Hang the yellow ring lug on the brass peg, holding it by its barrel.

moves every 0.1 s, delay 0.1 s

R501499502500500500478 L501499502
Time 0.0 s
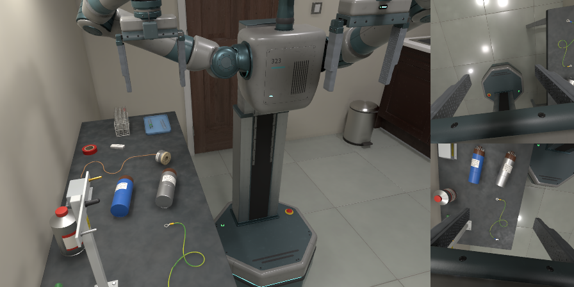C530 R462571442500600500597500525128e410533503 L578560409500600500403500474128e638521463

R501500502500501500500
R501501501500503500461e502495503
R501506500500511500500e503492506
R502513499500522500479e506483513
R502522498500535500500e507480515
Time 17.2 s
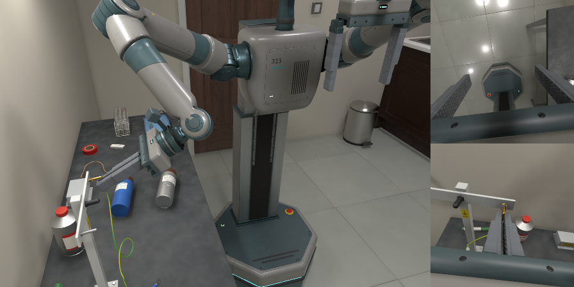C530 R432611391414547478475500597005e442527453 L578560409500600500403500475128e638521463

hold
hold
hold
hold
hold
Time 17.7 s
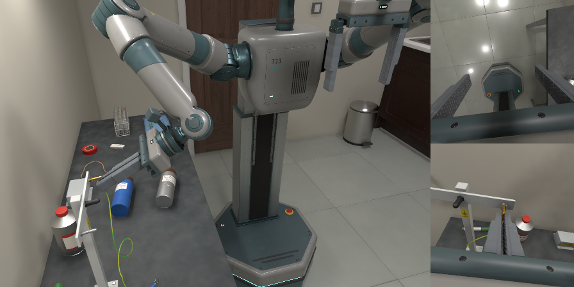C530 R432611391414547478475499597005e442527453 L578560409500600500403500475128e638521463

hold
hold
hold
hold
hold
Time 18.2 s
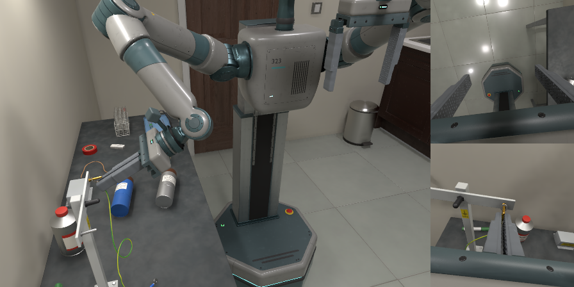C530 R432611391414547478475499597005e442527453 L578560409500600500403500475128e638521463

hold
hold
hold
hold
hold
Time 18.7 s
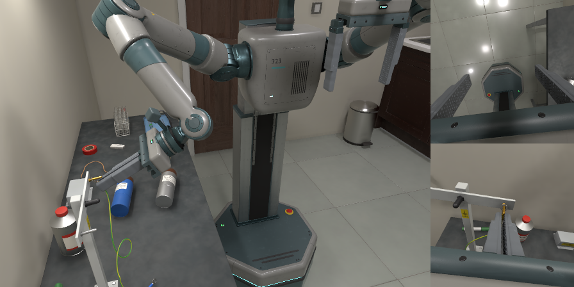C530 R432611391414547478475499597005e442527453 L578560409500600500403500475128e638521463

hold
R501498501500500499535
hold
hold
R500499502
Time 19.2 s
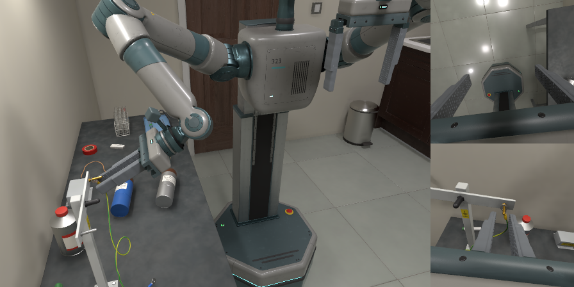C530 R432611391415547478475500597039e441527453 L578560409500600500403500475128e638521463

R501499502
R502498502
R506496503
R514491505
R523486507
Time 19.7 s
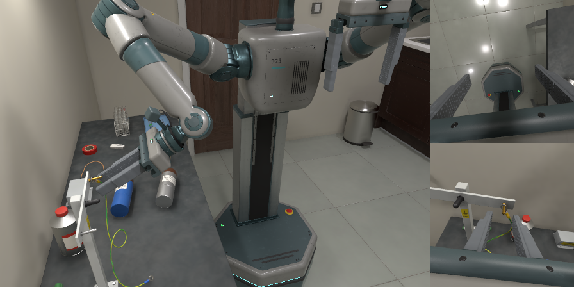C530 R432611391415548478475500597040e441527453 L578560409500600500403500475128e638521463

R533480509
R540477511
R540477511
R536479510
R526484508
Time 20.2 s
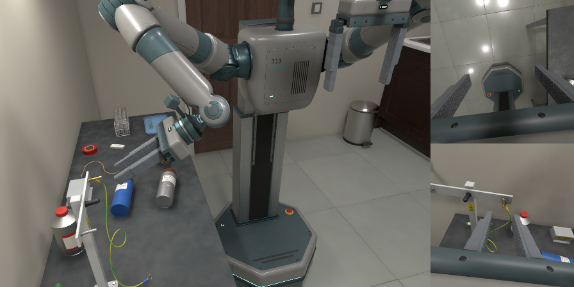C530 R444605394415548478475500597040e448521452 L578560409500600500403500475128e638521463

R516490506
hold
R503497502
hold
hold
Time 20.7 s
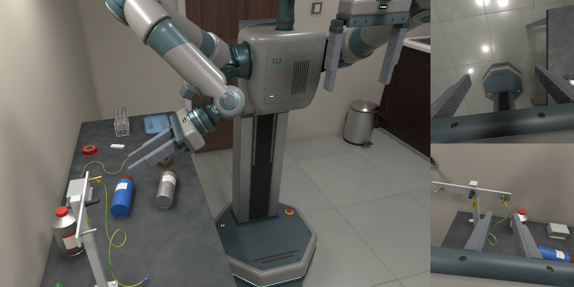C530 R451601396415548478475500597040e452518451 L578560409500600500403500475128e638521463

hold
hold
hold
hold
hold
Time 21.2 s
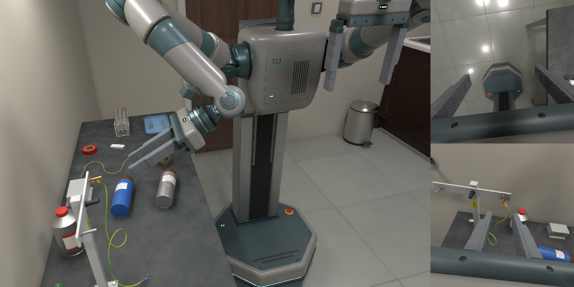C530 R451601396415548478475500597040e452518451 L578560409500600500403500475128e638521463

R501499502
hold
hold
hold
hold
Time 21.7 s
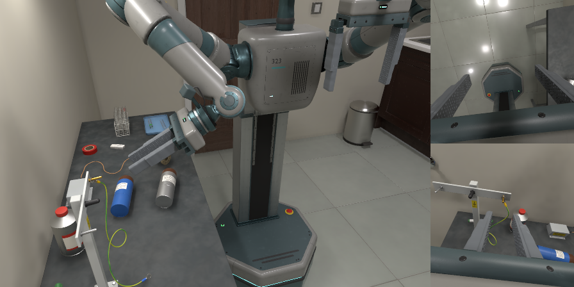C530 R451601396415548478475500597040e452518451 L578560409500600500403500475128e638521463

hold
hold
hold
hold
hold
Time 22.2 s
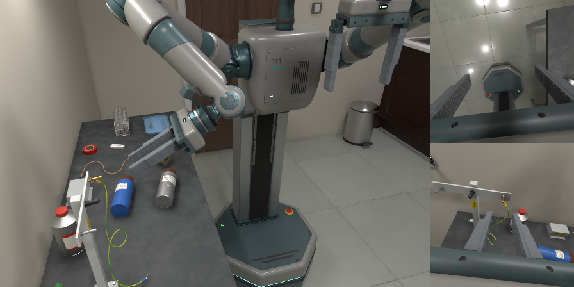C530 R451601396415548478475500597040e452518451 L578560409500600500403500475128e638521463

done
